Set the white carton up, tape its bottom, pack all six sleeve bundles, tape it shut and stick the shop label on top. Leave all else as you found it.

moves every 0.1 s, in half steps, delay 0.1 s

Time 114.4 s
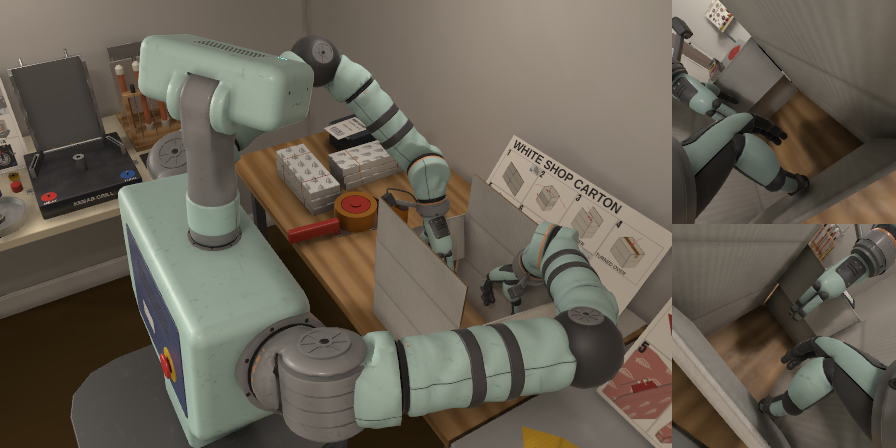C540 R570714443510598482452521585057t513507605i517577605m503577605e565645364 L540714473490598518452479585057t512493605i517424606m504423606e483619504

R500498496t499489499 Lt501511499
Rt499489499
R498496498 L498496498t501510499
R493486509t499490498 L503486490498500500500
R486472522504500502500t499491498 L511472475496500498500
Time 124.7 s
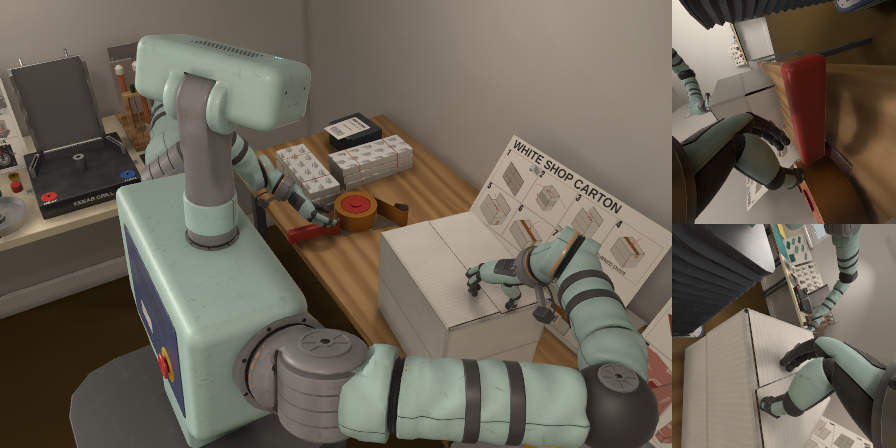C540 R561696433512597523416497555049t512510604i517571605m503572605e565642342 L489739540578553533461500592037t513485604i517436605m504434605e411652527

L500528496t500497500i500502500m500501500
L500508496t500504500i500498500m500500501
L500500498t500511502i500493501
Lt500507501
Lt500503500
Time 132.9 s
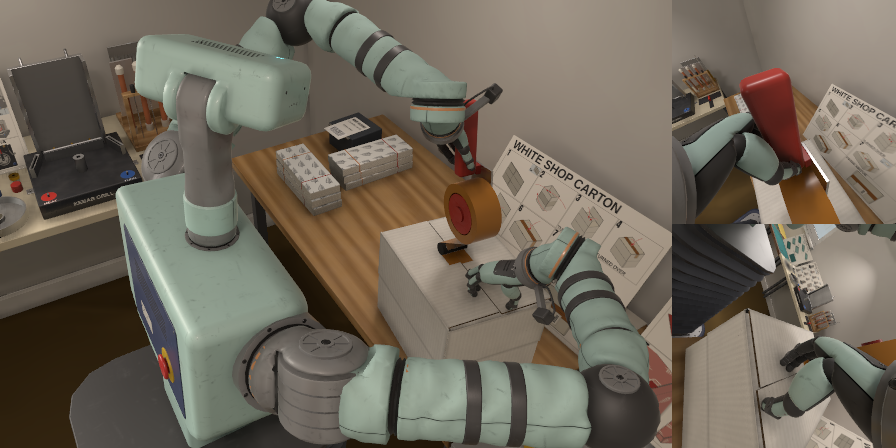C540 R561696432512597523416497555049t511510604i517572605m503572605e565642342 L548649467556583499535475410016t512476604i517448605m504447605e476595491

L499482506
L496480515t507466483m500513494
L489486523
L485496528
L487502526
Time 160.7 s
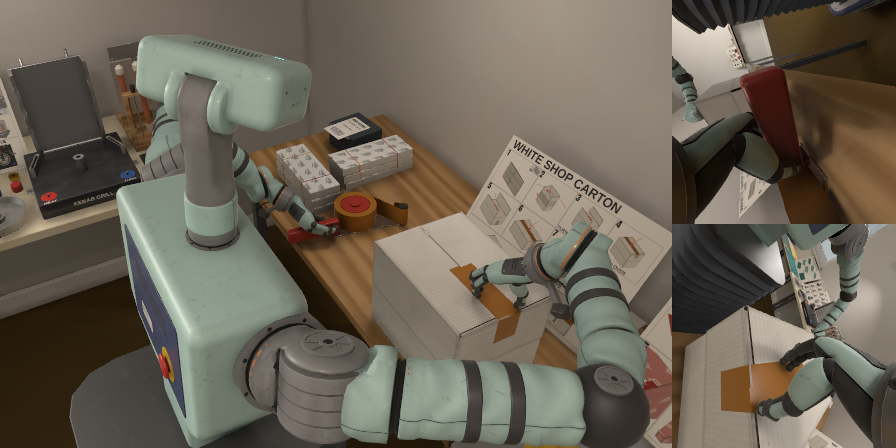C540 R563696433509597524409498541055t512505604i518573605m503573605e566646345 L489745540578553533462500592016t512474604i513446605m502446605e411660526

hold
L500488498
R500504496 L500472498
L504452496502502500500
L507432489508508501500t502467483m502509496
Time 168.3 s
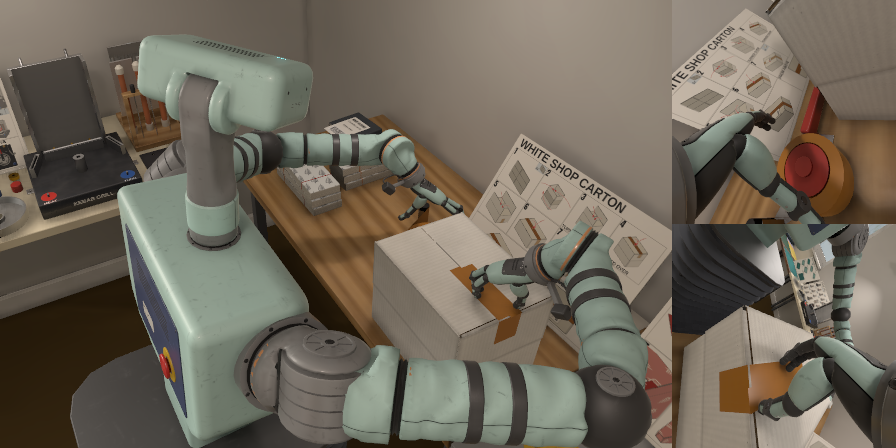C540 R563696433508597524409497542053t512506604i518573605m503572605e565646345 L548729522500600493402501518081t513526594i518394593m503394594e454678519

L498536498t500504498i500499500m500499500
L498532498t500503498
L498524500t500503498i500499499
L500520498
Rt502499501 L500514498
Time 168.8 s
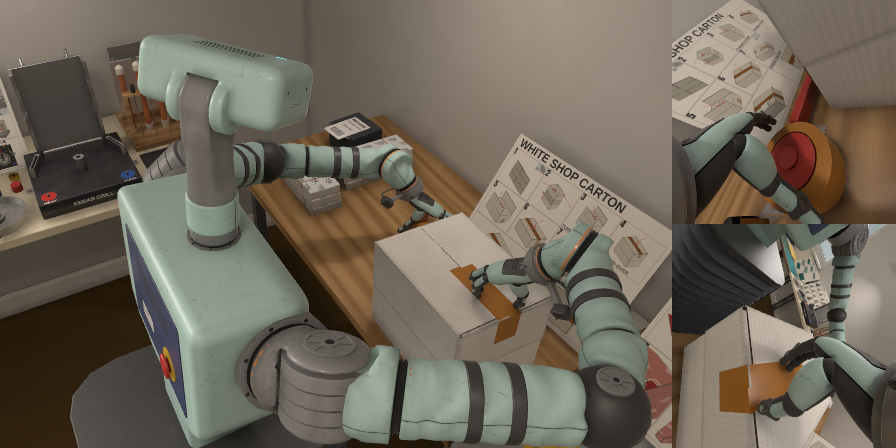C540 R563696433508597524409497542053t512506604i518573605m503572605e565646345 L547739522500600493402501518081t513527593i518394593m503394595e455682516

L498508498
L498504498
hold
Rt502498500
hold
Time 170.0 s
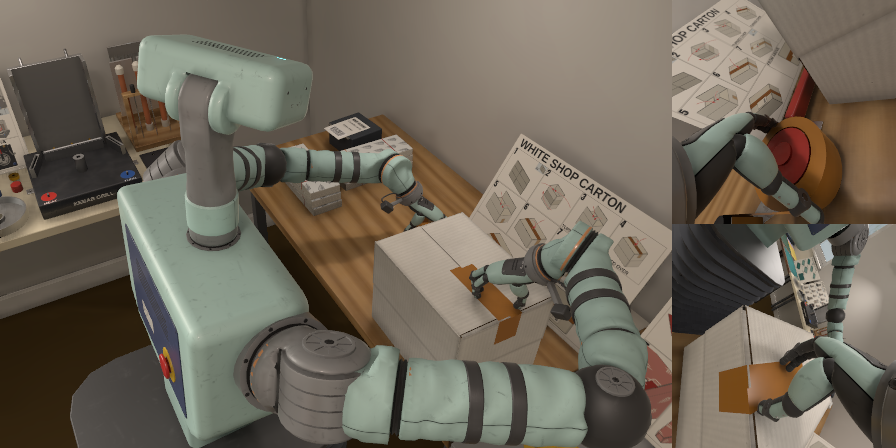C540 R563696433508597524409497542054t513506604i518573605m503572605e565646345 L548741522500600493402502518081t513524596i518401599m503403602e455683516

Lt500485507i499509503m501504500
hold
Lt499486505i500511504m500507502
hold
Lm500508503
hold
Rt501499501
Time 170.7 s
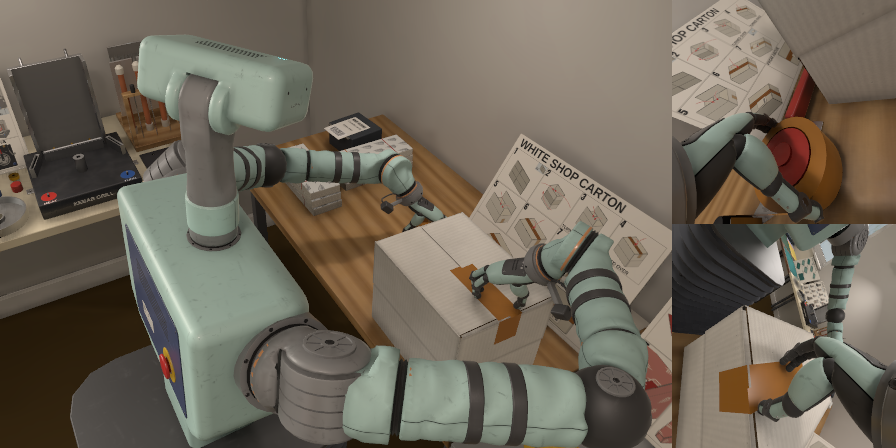C540 R563696433508597524409497542054t513506604i518573605m503572605e565646345 L547741522500600493402502518081t514518598i518403599m503403601e455683516

L495498505
L489498513
R500500498 L483498524502500500500
L476498537
L471498546504502502500
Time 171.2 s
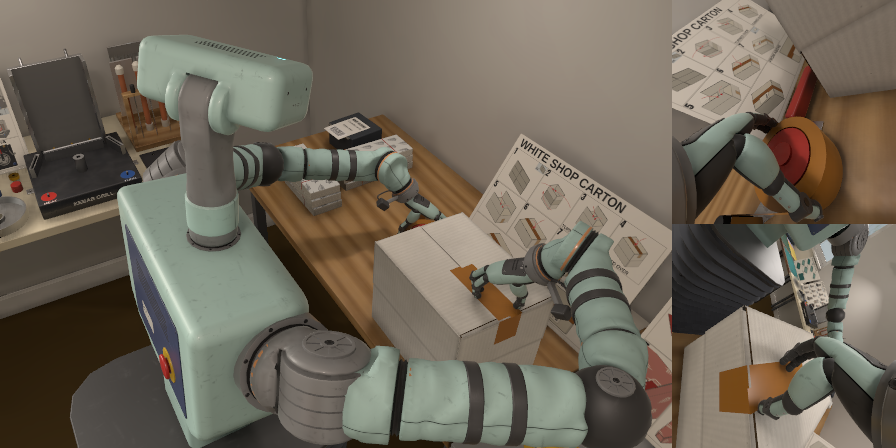C540 R563696432508597524409497542054t513506605i518573605m503572605e565646345 L544741528501600494402502518081t514518599i519403599m503403602e453682517

L468496550506504501500
Rt502498499 L465496548506508499500
L465496544506514499500
L468496534508522499500
L469496524508530497500
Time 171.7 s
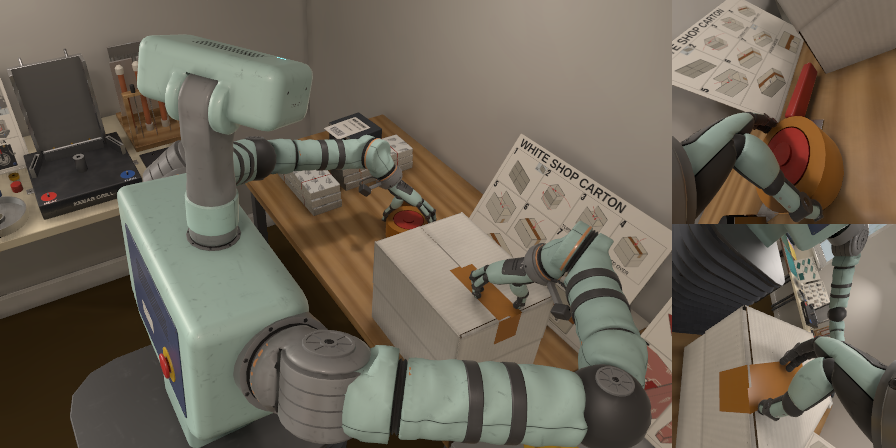C540 R563696433508597524409497542054t513506604i518573605m503572605e565646345 L535741541502600499405502530081t514518599i518403599m503403602e449680519

L469498514506534499500
L470498505504538500500
L471496497504542500500
L473496493504542500500
Rt501499501 L473498489502542500500
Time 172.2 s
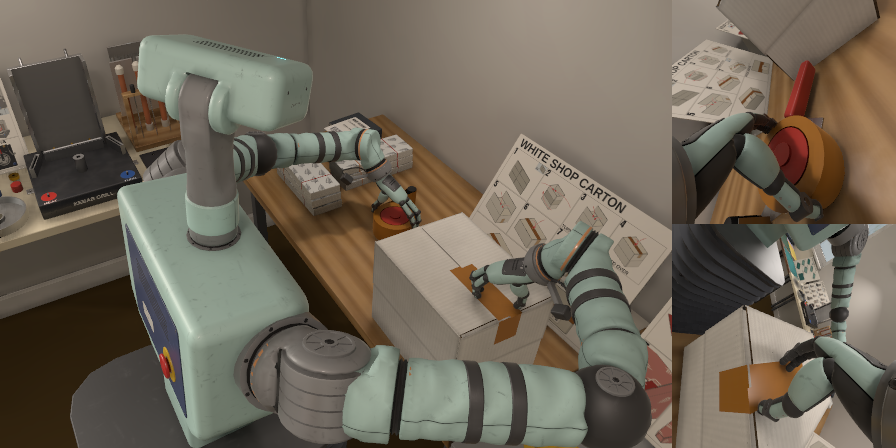C540 R563696433508597524409497542054t513506604i518573605m503572605e565646345 L528741543504600502422502563081t514518599i518402599m503404602e451678520

L472498487502542500500t498490504i499512505m501508502
L472498485502544500500
L472496485502544500500
L474498483502542502500
L474498483500542502500
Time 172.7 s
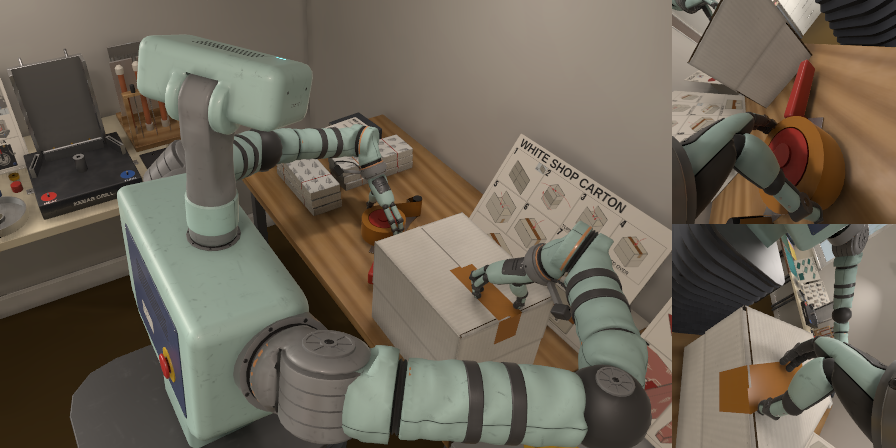C540 R563696433508597524409497542054t513506605i518573605m503572605e565646345 L520741539506600501453502588081t513519599i517403599m503404602e454675520

L474498483500542502500
L474498483502542502500i501511504m501506501
L472498481502544500500
Rt501498499 L472498481500544500500
L472498481500540502500
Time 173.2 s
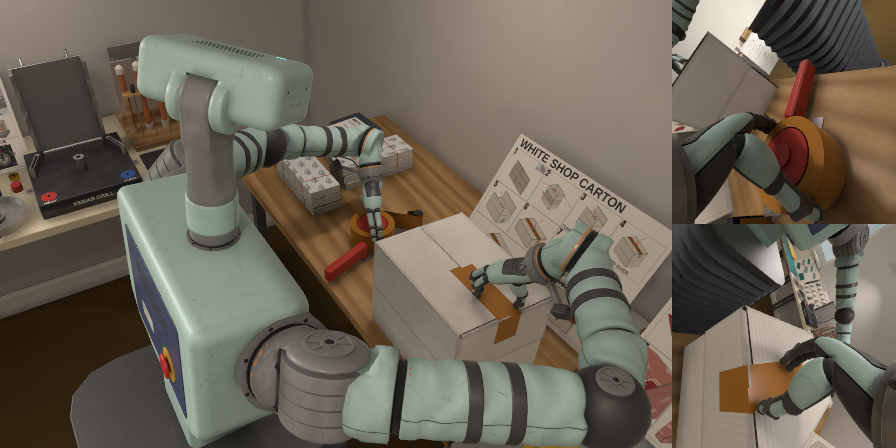C540 R563696433508597524409497542054t513506605i518573605m503572605e565646345 L513741535506600498493502600081t513519598i518403600m503404602e456673520

L474498481502536502500
L478498484502530500500
L484498488500522500500
L491498493
L496498496502504500500
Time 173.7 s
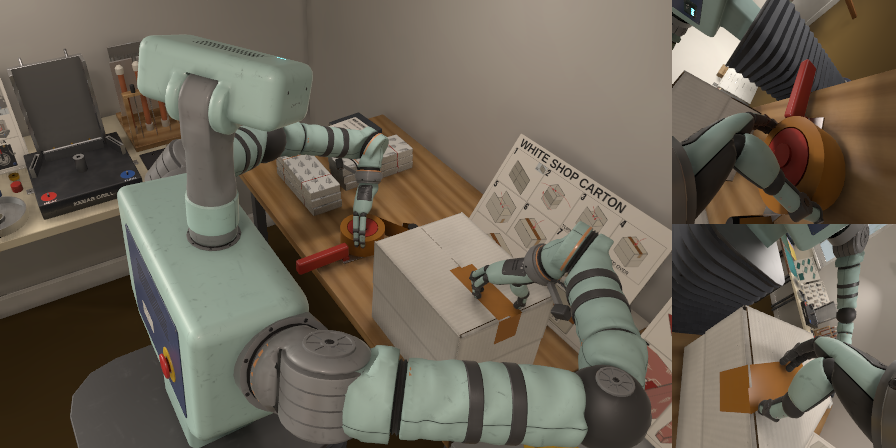C540 R563696433508597524409497542054t513506604i518573605m503572605e565646345 L508741532505600497516502599081t513520598i518403600m504404602e455671521

Rt501498501
hold
Li500509504m500506501
Lt499495502i500504501m500503500
Lt500501500i500500499m500499500
Rt502498500 Lt500501499i500499499m500499499
Lt499502499i500499499m500499499
Lt499502498i500498499m500498498
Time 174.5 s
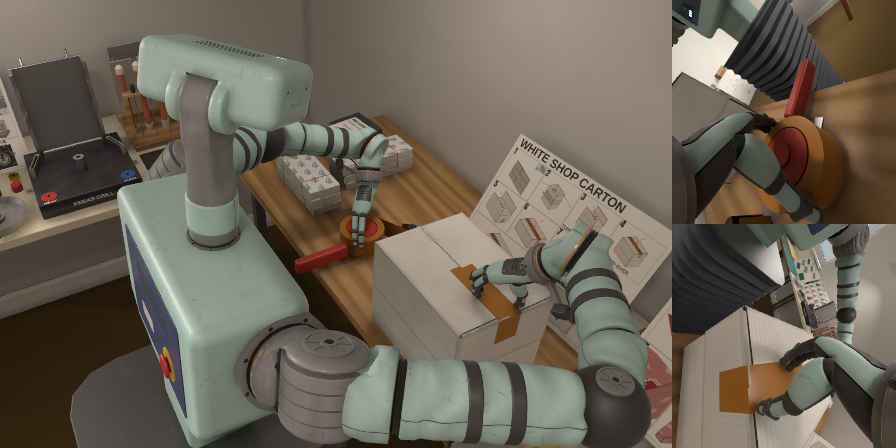C540 R563696433508597524409497542054t513506605i518573605m503572605e565646345 L508741532505600498517501599081t513521598i518401598m503402601e455671521

Lt499504497i500497497m500496497
Rt501499500 Lt498504496i500495497m500493495
Lt500504496i500497498m500495496
Lt501500500m500498498
Rt501499499
L500494496
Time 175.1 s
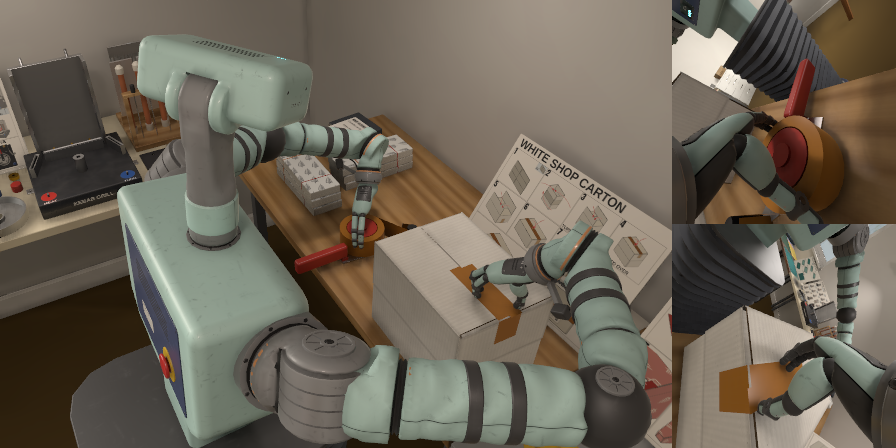C540 R563696433508597524409497542054t513506605i518573605m503572605e565646345 L508741532505600498517501599081t512526594i518397595m503396596e455671521

L500492496
L500476498
L498456498
L498446496
Rt501499501 L498448496
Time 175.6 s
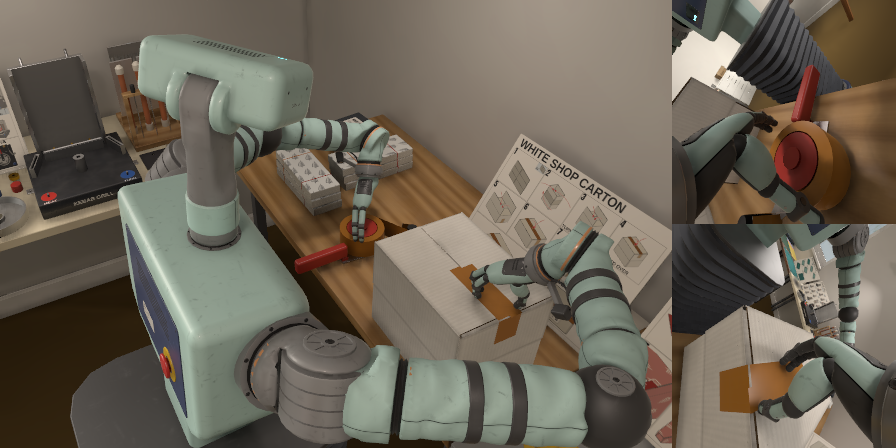C540 R563696433508597524409497542054t513506604i518572605m503572605e565646344 L508733532506600498517501599081t513525595i518397595m503396596e452667524

L498464496
L500484498
L500494498
Rt502499500
Lt500499500
L498498496501496494500t500495503i500506504m500506504
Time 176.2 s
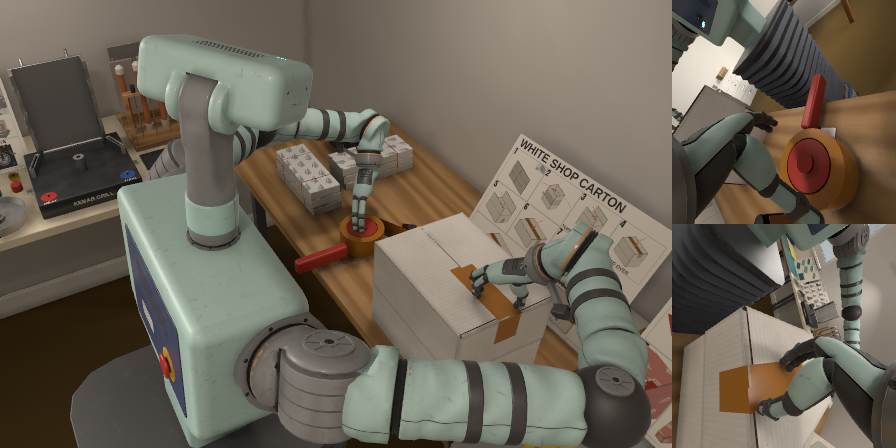C540 R563696433508597524409497542054t513506605i518572605m503572605e565646345 L508729532505600498517501599081t513525595i518397595m503396596e451664524

L495498495504488483500t500489507i500511508m500512508
L486498487504480469500t500490506i500511507
L475498479507472457500t500493504i500512506m500512505
L468496469508468449500t500496502i500514504m500512502
L463494462508466447500t500495502i500511502m500511501
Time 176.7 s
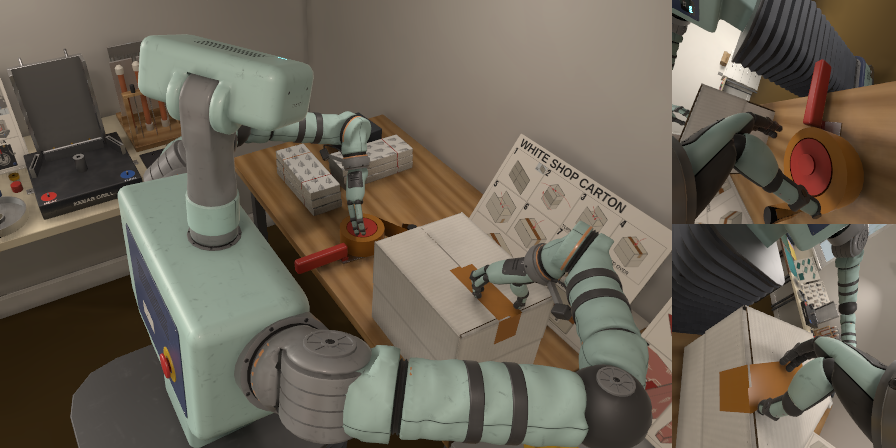C540 R563696433508597524409497542054t513506604i518572605m503572605e565646344 L506729529531595506499494600081t512514601i518410603m503410604e425667527

L461494460508466447500t500491503i500508501m500511501e364510472
Rt501500500 L463494458508468447500t500488502i500509500m500513500e375514460
L467496460510468446500i500512500m500512500e390522453
L469498461510468448500t500493500i500506500m500505500e400540441
L474498469507472455500t500491500i500506500m500504500e420552437
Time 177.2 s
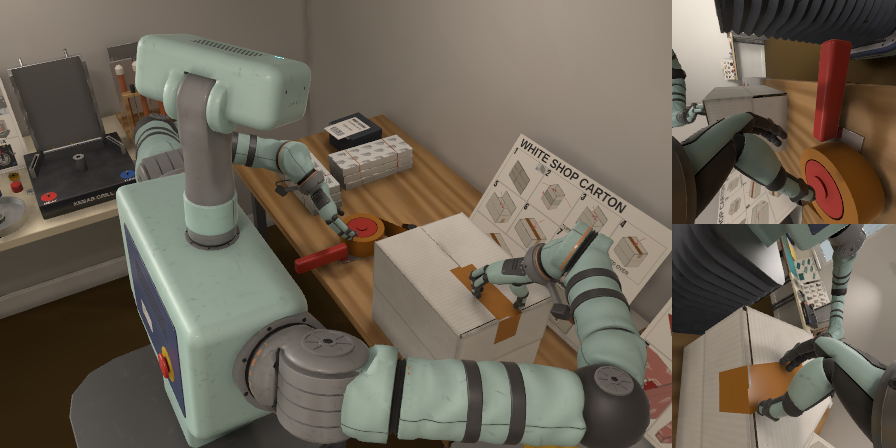C540 R563696433508597524409497542054t513506604i518572605m503572605e565646345 L498728520564572527468493594063t513502605i518425605m503427605e397669519

L480498480506478467500t500497500i500502500m500501500e445552442
L489498489504488479500t501489501i500509500m500505500e467538460
L495498495501496492500t500498500i500501500m500501500e488518483
Rt502500500 Lt500496500
Lt500498499
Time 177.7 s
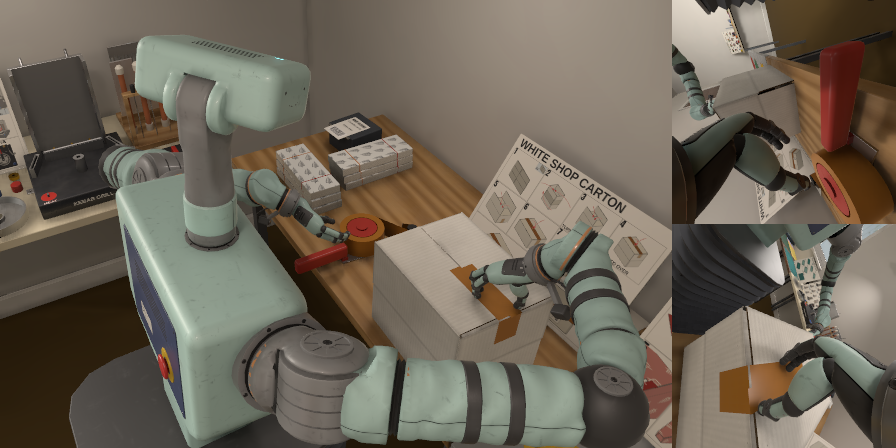C540 R563696433508597524409497542054t513506604i518572605m503572605e566647345 L494728516574553541452500588047t513492605i518433605m503432605e384679507

L500498496t500496500i500505500m500502500
L500516496t500500499i500501500m500501500
L500538498t500496500i500504500m500505500
L500556498t500495500i500503500m500502500
Rt501500501 L500568498t501481497i499512498m500506499
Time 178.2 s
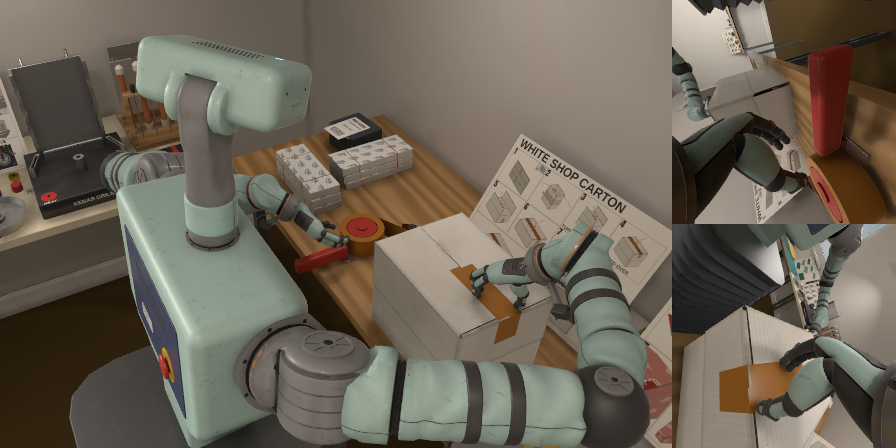C540 R563696433508597524409497542054t513506604i518572605m503572605e566647345 L494734516574553541452500588042t513489604i518435605m503434605e385686504

L500558496t500498500i500501500m500502500
L498536496t500501500m500501500
Rt501501500 L498516496
hold
hold
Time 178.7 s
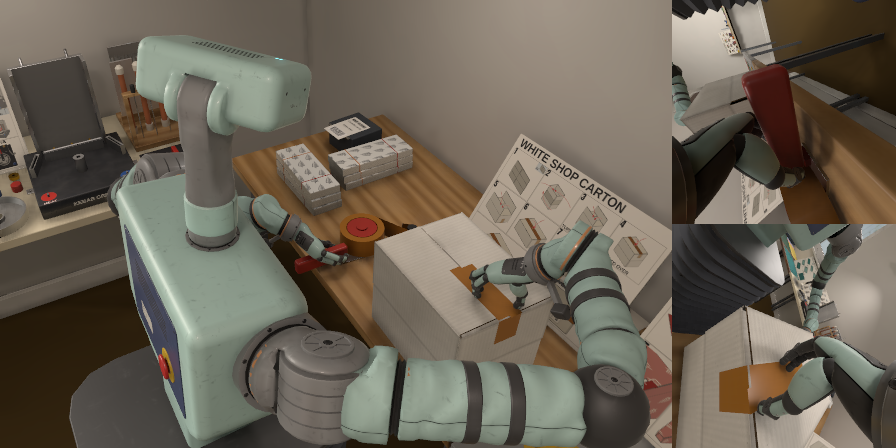C540 R563696433508597524409497542054t513506605i518572605m503572605e566646345 L494745516574553541452500588035t513484604i518437605m503437605e387693500

hold
Lt500499500i500501500m500501500
Lt500495500i500505500m500505500
hold
Li500505500m500505500
Lt500497500i500505500m500505500
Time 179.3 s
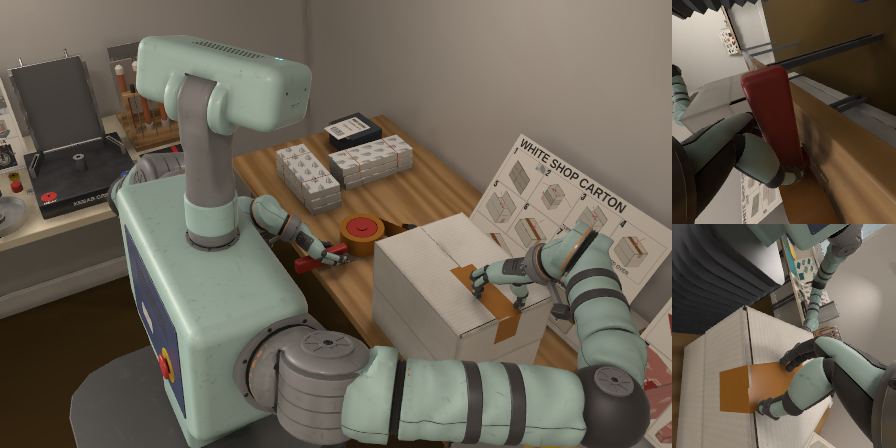C540 R563696433508597524409497542054t513506605i518572605m503572605e566647345 L494745516574553541452500588027t513480604i518441605m503441605e387692500

Rt501500499 Lt500497500i500505500m500505500
Lt500497500i500505500m500505500
Lt500497500i500505500m500505500
Lt500499500i500501500m500501500
Lt501486496i499509497m500504498
Rt501500501 Lt502473490i499516493m500508496
Lt503467485i499521491m501511495
Li499520491
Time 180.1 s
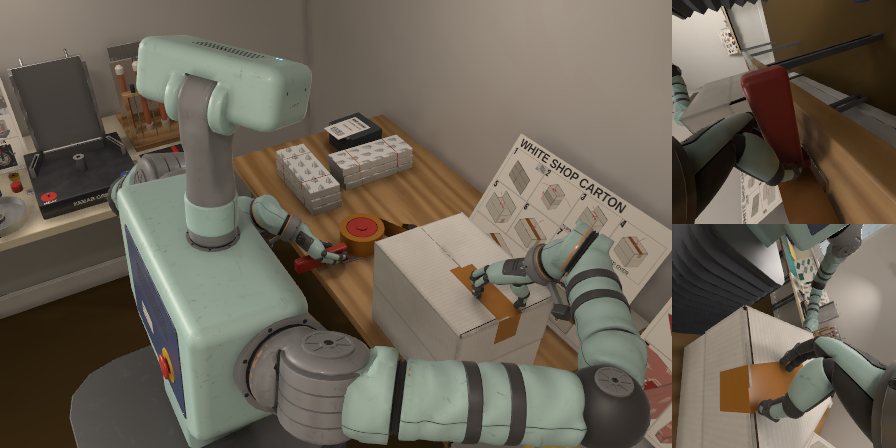C540 R563696433508597524409497542054t513506604i518572605m503572605e566647345 L494745516574553541452500588016t513476604i519448605m504447605e387692500

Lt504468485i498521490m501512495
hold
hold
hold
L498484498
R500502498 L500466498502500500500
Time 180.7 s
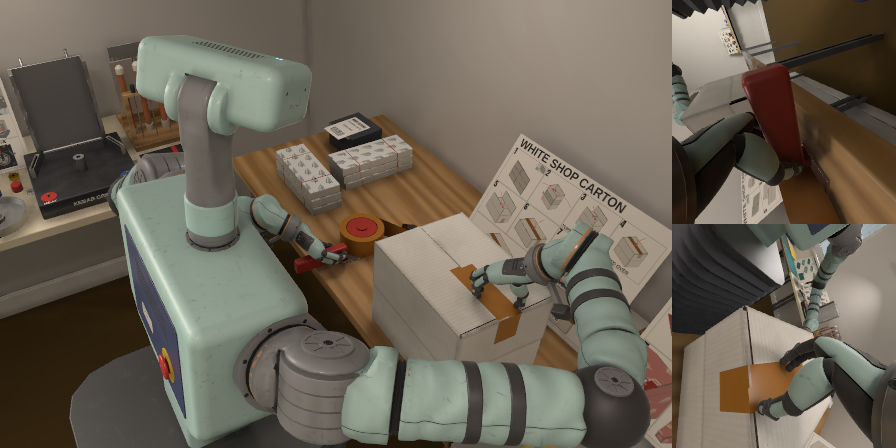C540 R563696432508597524409497542054t513506605i518572605m503572605e566647345 L494745516574553541452500588016t514476604i521448605m504448605e387692500

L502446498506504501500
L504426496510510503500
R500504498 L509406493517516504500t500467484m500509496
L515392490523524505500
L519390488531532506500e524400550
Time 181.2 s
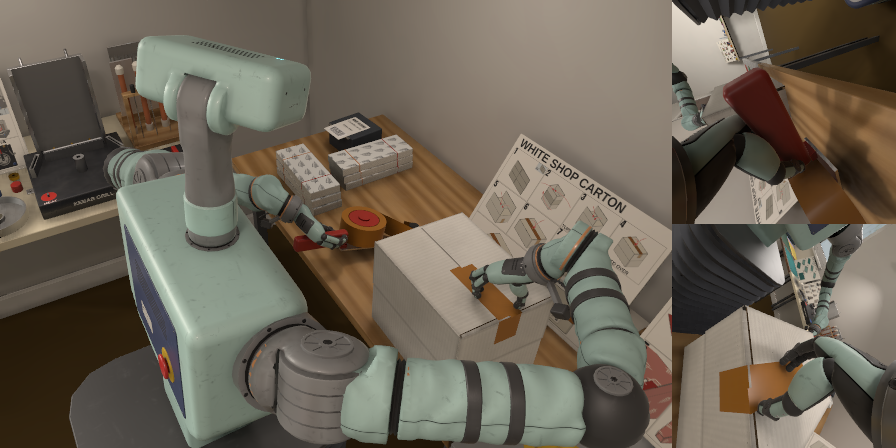C540 R563696433509597524409498542054t513506605i518572605m503572605e566647345 L495726515576552539460490591016t517477604i522448605m504449604e387671513

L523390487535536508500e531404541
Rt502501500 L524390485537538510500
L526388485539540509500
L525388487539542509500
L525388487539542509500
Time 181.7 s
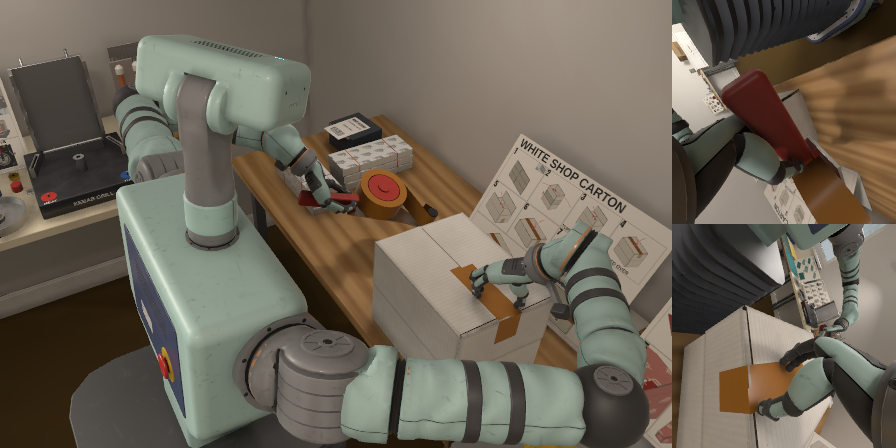C540 R563696433508597524409498542054t513506604i518573605m503572605e566646345 L502697511583549527496457590016t517476604i522448605m504449605e397644521

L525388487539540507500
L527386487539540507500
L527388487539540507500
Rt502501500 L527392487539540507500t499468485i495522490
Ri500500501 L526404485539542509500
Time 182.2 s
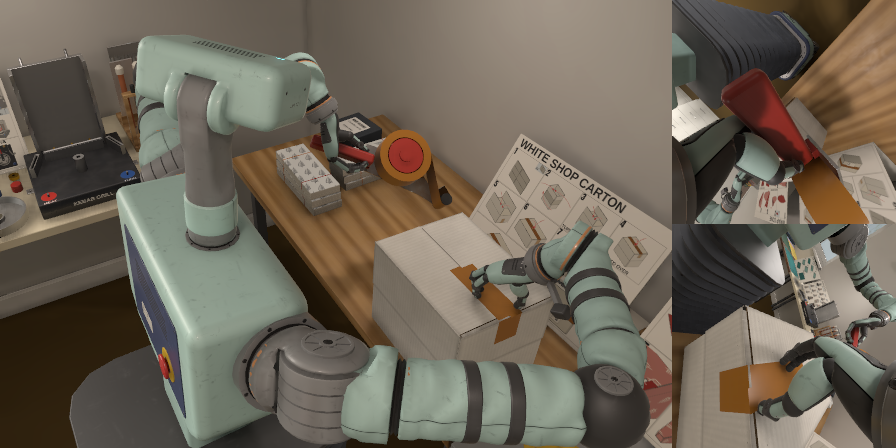C540 R563696433508597524409498542054t513506604i518573605m503572605e566646345 L508668508585551513532430564016t516476604i522448605m504448605e411637526

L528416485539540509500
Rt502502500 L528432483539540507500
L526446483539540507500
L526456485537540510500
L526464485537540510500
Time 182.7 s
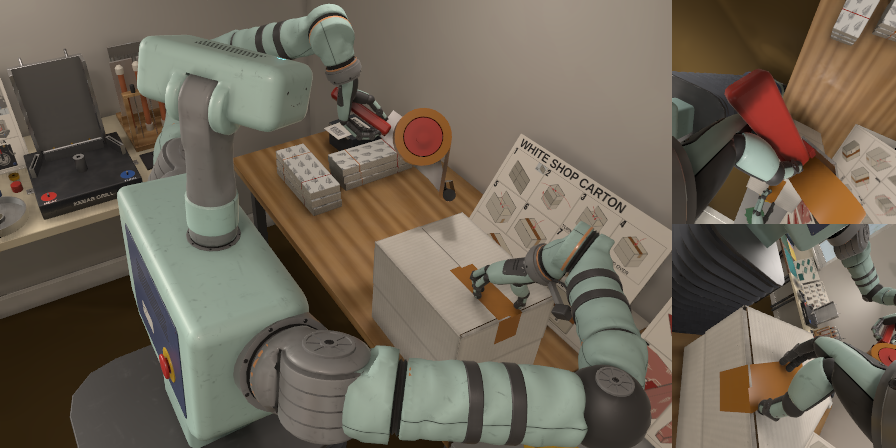C540 R563696433508597524409497541054t513506604i518573606m503572605e566647345 L514651505582557502555420523016t515476604i514447605m503449604e428632528

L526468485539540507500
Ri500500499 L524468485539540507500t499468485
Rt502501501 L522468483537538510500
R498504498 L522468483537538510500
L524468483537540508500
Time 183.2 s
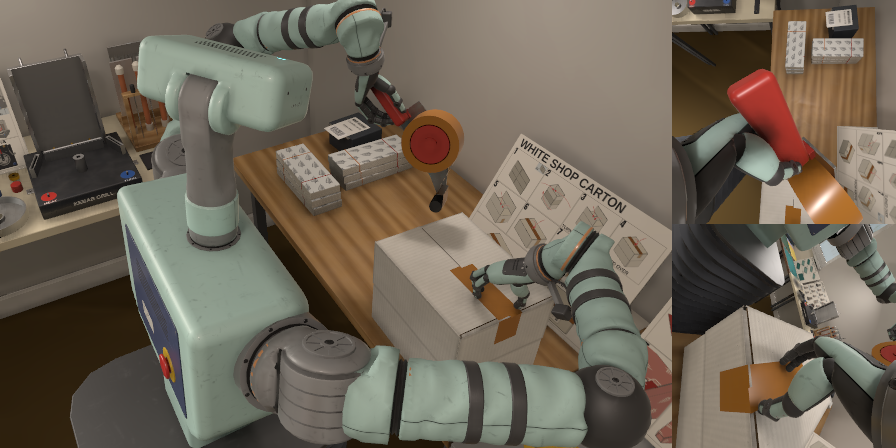C540 R563696433508597524409497542054t513506604i518573605m503572605e566646345 L522643500573568493562429466016t511476604i514447605m503448605e445619523

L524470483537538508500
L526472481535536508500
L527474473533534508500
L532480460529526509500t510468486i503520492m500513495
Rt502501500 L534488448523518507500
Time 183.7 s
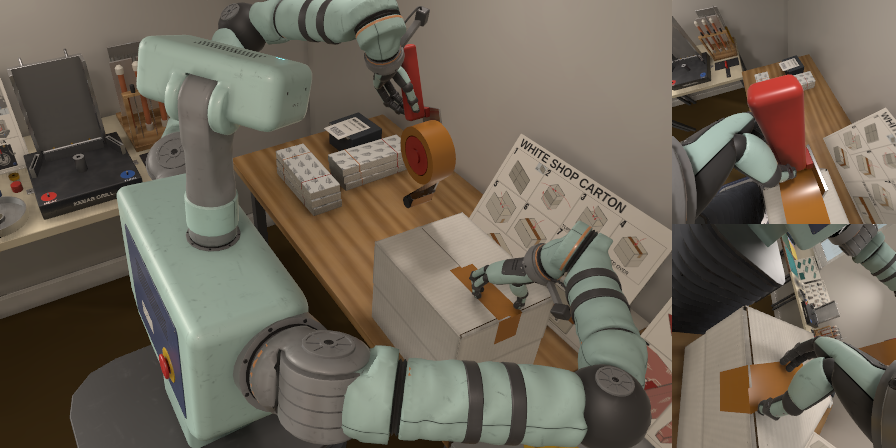C540 R563696433509597524409498542054t512506605i518573605m503572605e565646345 L529637495564577494549454426016t504476603i514449604m504446605e455608516

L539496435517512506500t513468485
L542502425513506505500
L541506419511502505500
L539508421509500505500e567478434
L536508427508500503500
